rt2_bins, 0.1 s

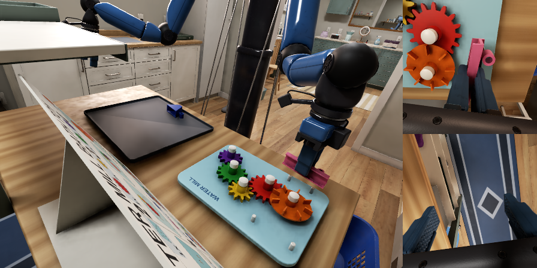R 489 -488 122, 17 -9 -98, -10 -99 7, 94. L 483 475 90, 0 0 -100, -98 20 0, 11. Camera 938 516 377, -69 -51 -51, -64 76 9

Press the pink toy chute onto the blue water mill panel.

0 128 128 128 128 128 128 0 128 129 128 128 128 128 255
